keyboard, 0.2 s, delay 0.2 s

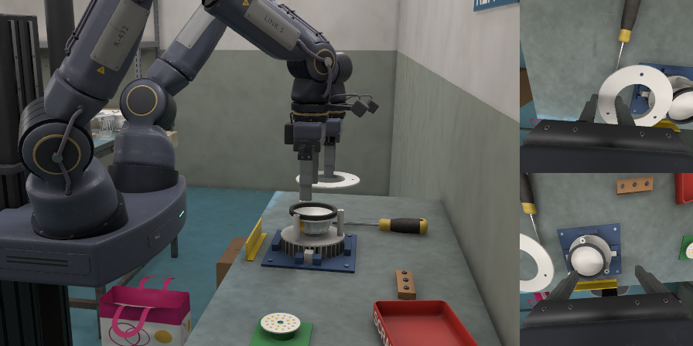R 90 268 988, 0 100 0, -19 0 -98, 105. L 154 294 1209, 0 100 0, -19 0 -98, 32. Base. Camera 415, 0 24 97, 100 0 0

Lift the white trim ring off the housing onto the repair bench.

R> d2 f11 w9 L> d14 f5 w41 x4
